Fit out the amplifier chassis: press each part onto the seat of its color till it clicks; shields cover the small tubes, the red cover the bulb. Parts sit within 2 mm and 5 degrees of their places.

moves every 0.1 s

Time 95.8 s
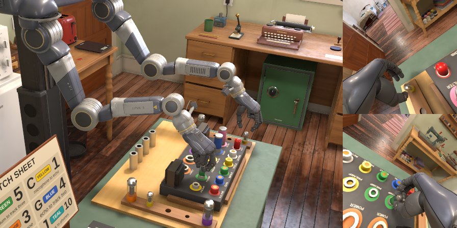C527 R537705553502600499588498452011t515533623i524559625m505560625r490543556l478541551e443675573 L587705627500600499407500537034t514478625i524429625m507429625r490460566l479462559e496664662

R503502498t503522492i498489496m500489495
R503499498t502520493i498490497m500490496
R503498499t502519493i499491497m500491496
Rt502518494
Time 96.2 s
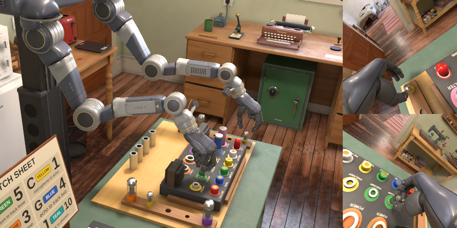C527 R537704553500600500588500452012t515532624i524559625m506560625r490543556l478541551e444675573 L587706627500600500407500537034t514478625i524429625m507429625r490460566l479462559e496664662

Ri498492497
Rm500492496
Rt501513496i499494498m500494498 L504503499
R503500499t500505499i500498499m500498499 L504507499
Rt500499500i501501500m500501500 L503512499t501495500i500504500m500505500
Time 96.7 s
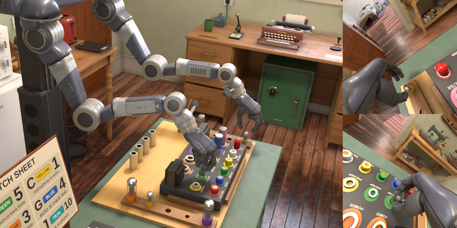C527 R537704553500600500588500452014t515531624i524560625m506560625r490543556l478541551e444675573 L587707627500600500407500537034t514478625i524429625m507429625r490460566l479462559e496664662

R503502499t500498500i500502500m500502500 L502520500t501494500
R503502499t500497500i500503500m500503500 L503524499t500494500i500505500m500506500
R502497499t500497500i500504500m500504500 L504521499t500495500i500505500m500506500
R502489499t500497500i500505500m500504500r500498502l500499501 L505515498t500495500i500505500m500506500
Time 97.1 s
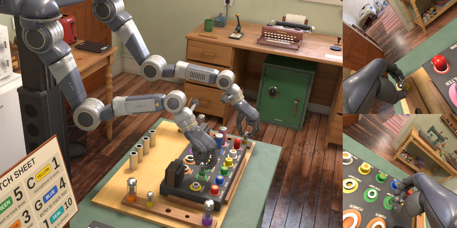C527 R537702553500600500588500452020t515528624i524563625m506563625r490543556l478541551e444674573 L587714627500600499407500537021t515471625i524434625m507436626r490460566l479462559e495665663

R497480502500499501500t500490500i500512500m500511500r500498504l500499503 L505510498t500495500i500505500m500506500
R490475507500497501500t500492500m500510500r500497504l501497504 Lt500500499i500505500m500503500
R478479515500496500500i499508500r500499506l501499505 L504505498t500500499i500505500m500500499
R467488522500495500500 L504504498i500503500
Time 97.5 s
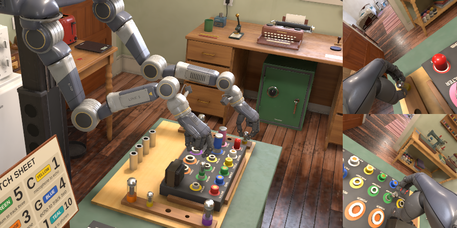C527 R530691558501600500590499456040t515519624i524575625m506574625r490540562l479539556e442675573 L587715627500600499407500537016t515471624i524440626m507439625r490460566l479462559e495665662

R461496526500495501500r500500504l500500502 L503498499t501492499i499501499m500504499l500499500
R459502527500495501500l500500502 L503489498t501487497i499503498m499506498r500500497l501499498
R459507527500495501500r500500502 L501475496501501500500t501489498
R459510527501495501500l500500502 L498463491501502500500t501489497i499505498m500506497r500500497l501500497
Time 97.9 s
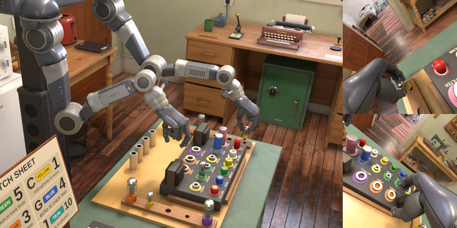C527 R511691570500600499593499463041t515519624i523575625m506575625r490540565l479539558e426681577 L586706627500600500407500538014t515469624i524439625m506440625r490460563l479461557e495665662

R459512527501494501500 L492460484500502501500m500506498r500500497
R459514526500494501500 L487463478500502501500t500488497i499506499l500500498
R461516526500495500500 L482468472500502500500t500487496i499506498m500507497r500500497l500500498
R463518525500495500500 L479472468500502500500t500485496i499507498m500508497l500500498
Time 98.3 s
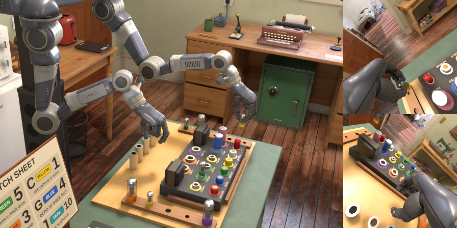C527 R492697583501600500596499470041t515519624i523575625m506575625r490540566l478539559e406683580 L577689617501600500409501540013t515468624i524440625m507440625r490460560l479461555e494665659

R467519521500496501500 L476478466500502501500r500499497l500499498
R474519517500496501500 L475483464500503501500l500499498
R485517511 L474489462r500499498l500499498
R493513505500498501500 L474494460500502500500
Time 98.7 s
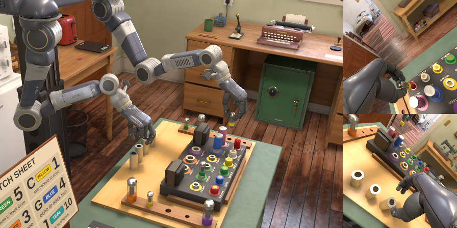C527 R482704589500600500597500475041t515519624i523575625m506575625r490540566l478539559e390681580 L564681601500600500410500543013t515468625i524440625m507440626r490459558l478459552e491665654

R498509502 L473501460500503500500r500499498l500499499
L473509461
R502503500500500500500 L476520465500502501500
L480529470500503501500m499509496r499499499
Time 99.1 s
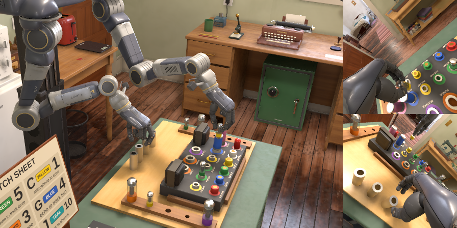C527 R481705590500600500597500476041t515519624i523575625m506575625r490540566l478539559e388681580 L552687586500600500412500547013t515468625i524440625m507440626r490458556l478459551e486666649

L488534480
L496533489500501500500
L500526495500501500500
L502517497
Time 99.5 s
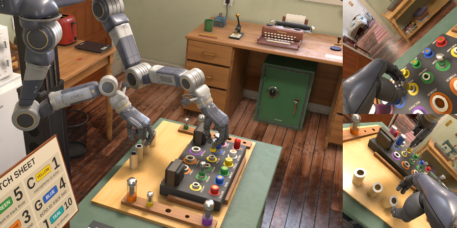C527 R481705590500600500597500476041t515519624i523575625m506575625r490540566l478539559e388681580 L548698582500600500412500548013t515468625i524440625m506441625r489457556l478459551e482669650

L503510498
hold
hold
hold
L503504500
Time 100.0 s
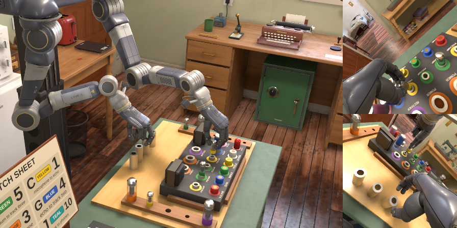C527 R481705590500600500597500476041t515519624i523575625m506575625r490540566l478539559e388681580 L549700582500600500412500548013t515468625i524440625m506441625r489457556l478459551e482669650

L503507500
L503511499
L503513499
L503511498
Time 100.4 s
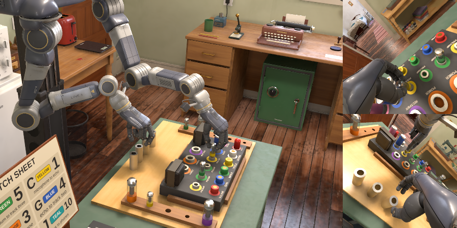C527 R481705590500600500597500476041t515519624i523575625m506575625r490540566l478539559e388681580 L549703582500600500412500548013t515468625i524440625m506441625r489457556l478459551e481670651

L503508498
hold
hold
L502507499t501482494i498508497m500510495
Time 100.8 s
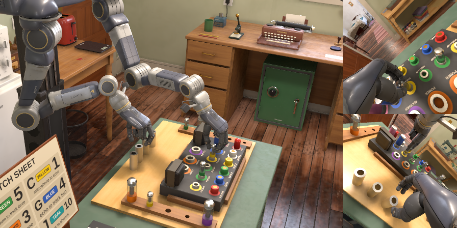C527 R481705590500600500597500476041t515519624i523575625m506575625r490540566l478539559e388680580 L549704582500600500412500548013t515468625i524440625m506441625r489457556l478459551e481670651

L501510500t502472488i498514495m499515492r500500501
L501513501t503466484i497517493m499518490
L500517501t503466484r500499500
L499519501m498519490
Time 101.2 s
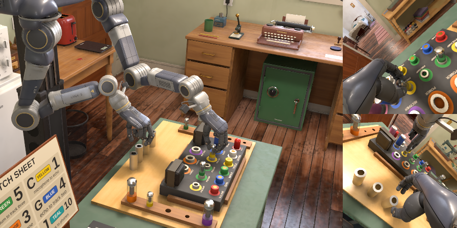C527 R481705590500600500597500476041t515519624i523575625m506575625r490540566l478539559e388680580 L549705582501600499412502548012t516467624i524440625m509440625r490457557l478458551e480671652

L499520501t504466483m496518491
hold
L499520502
hold
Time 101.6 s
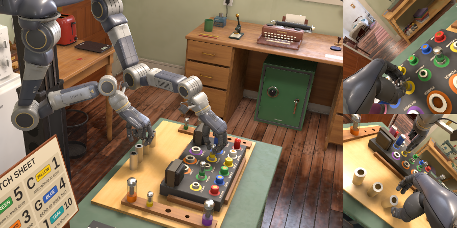C527 R481705590500600500597500476041t515519624i523575625m506575625r490540566l478539559e388681580 L548705582502600498413502548010t514465623i524439625m504441625r490457556l478458551e480671652

hold
L502512501t504470487i497517494m501516493l500500499
L503506500t504474490i498514495m501514494
L504502499t503477492i498513496m501513495
L504498498t502479492i498512496m501511495
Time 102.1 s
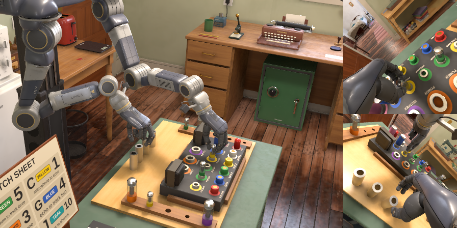C527 R481705590500600500597500476041t515519624i523575625m506575625r490540566l478539559e389681580 L548704582500600500413500548011t515466624i525439625m505441625r490457556l478458551e480670651

Lt502480493i497510497m501510496
L503499498t502481493m500509495
Lt501482493i498509497m500509495
Lt501482494
R501503500 Lt501487496i499507498m500507497
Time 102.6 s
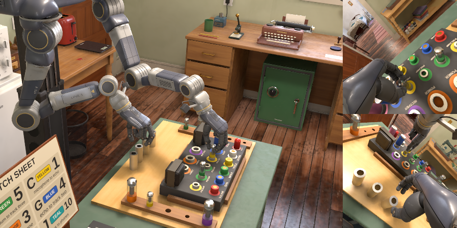C527 R481705590500600500597500476041t515519624i523575625m506575625r490540566l478539559e388681580 L548704582499600500412499548012t515467624i525439625m506441626r490457556l478459551e481670651

R501506500 Lt500495499i499502499m500502499
R501511500 L503501498t500501500i499499500m500499500
R500517499 Lt500502500i499498500m500498500
R500521499t500504500i500496500m500496500 Lt500502500i500496500m500497500
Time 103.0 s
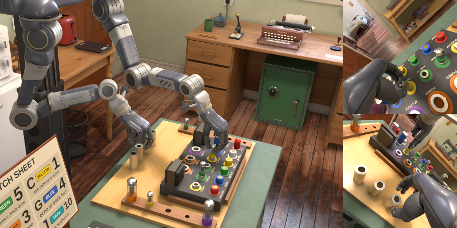C527 R481709590500600500597500476041t515519624i523575625m506575625r490540566l478539559e386680580 L549704582500600500412500548016t515470625i524437626m506439626r490457556l478459551e481670651

R501518499t500505500m500495500 L502496498t500503500i500496500m500496500
R502512500t500505500i500496500m500495500 L502489499m500495500r500502502l501501502
R502507500t500504500i500496500m500495500 L502482502500498500500t500507500i500494500m500491500r500501503l500501503
R502505500t500504500i500496500m500495500 L500479508500495500500r500502507l501502506
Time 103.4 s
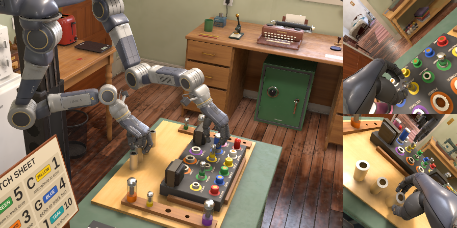C527 R481714590500600500597500476029t515524624i523570625m506568625r490540566l478539559e385679581 L548696583500600500411500546029t515475625i524431626m506431626r490458559l478460553e481670651

Rt500504500i500496500m500495500 L495483522500490500500r500500504l500500504
Rt500504500i500496500m500495500 L490489537501485501500m501499499r500500504l501500502
R502496499t500499500i500496500m500499500 L487495545501483501500r500500502l501500502
R504488498t500499500i500495500 L487500548500482500500r500500502l500500502
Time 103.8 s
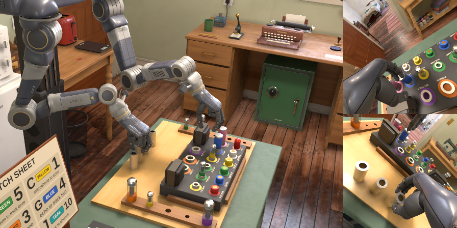C527 R481713590500600500597500476024t515526625i524566625m506565626r490540566l478539559e385680581 L544691597500600500404500529034t515477624i524429626m506429625r490458563l478460556e476674656

R514479492t500502500i501500500m500498499 L487504549500482500500r500500502l500500502
R524473485t501509498i500499499m500496498r500500499 L487506549501482501500r500501501l500500502
R532472480t501514497i499497499m500494498r500500497l501500497 L487508548501482501500r500501501
R536474478t501514497i499495499m500493498 L487509548501482501500r500501501
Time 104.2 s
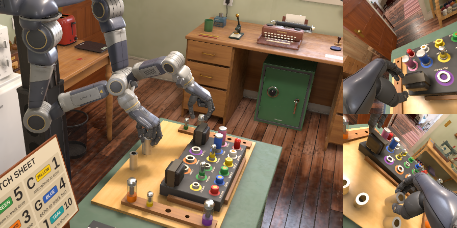C527 R492699583500600500597500476022t515528624i524565625m506564625r490540564l479539558e398683581 L536693622500600499400500498034t515477624i524429626m507429625r490459565l478460559e465680665

R538478477r500500497 L487510548501481501500l501501501
R539480476i499494498r500500497l501501497 L486512548501481500500
R540481475 L487514546501483500500
R540482475i499494498m500492497r500500497 L488516541501484501500
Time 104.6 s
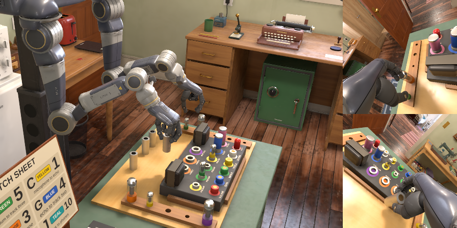C527 R508689572500600500597500476022t515528625i524565625m506564626r490540561l479540555e421682578 L530697643500600499404500471034t515477624i524429626m507429625r490460566l479461560e454683674

R541484474t501513496r500500497l500500498 L492518529501487501500
R542486474l500500498 L496520517501492500500
R543489473t501514496r500501497l500500498 L499519507501496500500
R542492473i499494498l500501498 L501516502
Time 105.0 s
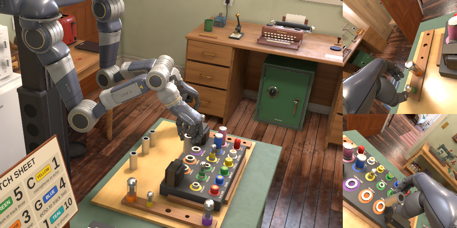C527 R526683560499600500597501476021t516528624i524565625m506564626r491541557l479540552e440676573 L528704651500600500408500460034t515477624i524429626m507429625r490460566l479461560e447683678

R538497476 L502510499
R532503481r499501499
R521508488
R511510494 L501502499
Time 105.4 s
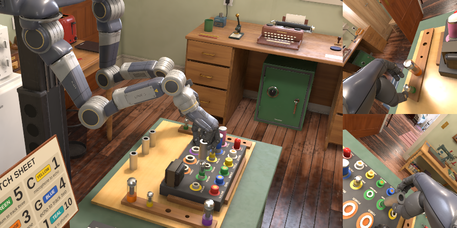C527 R537684553499600500597501476021t516528624i524565625m506564626r490542556l479541551e450671570 L528706651500600500408500460034t515477624i524429626m507429625r490460566l479461560e447683679

R505508497r500502499l500501500
hold
hold
hold
hold
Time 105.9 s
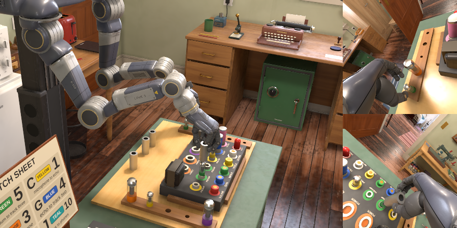C527 R537685553500600500597500476021t516528624i524565625m506564626r490543556l478542551e449671570 L528706651500600500408500460034t515477624i524429626m507429625r490460566l479461560e447683679

hold
R503501500
hold
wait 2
R504504499496500500500
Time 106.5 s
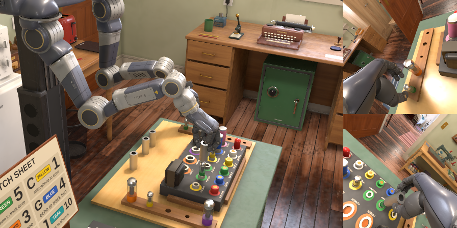C527 R537685553500600500597500476021t516528624i524565625m506564626r490543556l478542551e449671570 L528706651500600500408500460034t515477624i524429626m507429625r490460566l479461560e447683679

R504507499493500500500
R503511500495500500500
R502513500
R502516499
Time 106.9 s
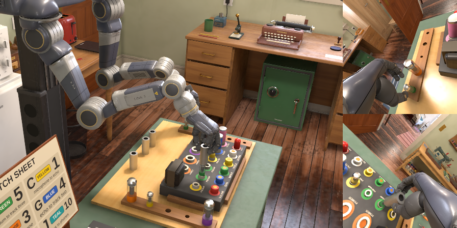C527 R537687553500600493597498476021t516528624i524565625m506564626r490543556l478542551e447672571 L528706651500600500408500460034t515477624i524429626m507429625r490460566l479461560e447683679

R503518498
R503519498
R503520499
R503520500
